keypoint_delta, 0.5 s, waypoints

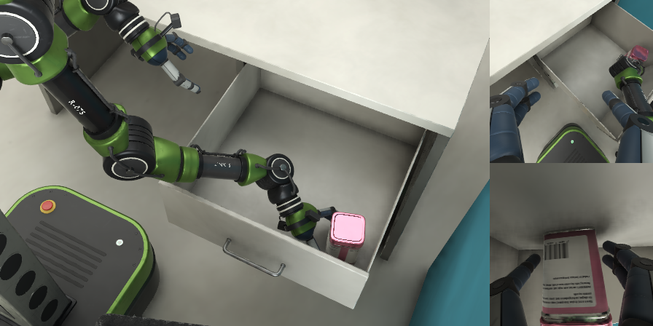R 213 1177 574, 77 62 -19, 24 0 97, 94, tips 0 -56 145, 12 54 147, -12 55 147. L -128 871 846, 60 79 16, 25 0 -97, 94, tips 0 56 146, 12 -56 146, -12 -55 147. Camera 1213, -1 83 56, 100 1 0

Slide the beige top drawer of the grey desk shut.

R459459510496507499499504508t500500500i500500500m500500500 L500500500t500500500i500500500m500500500
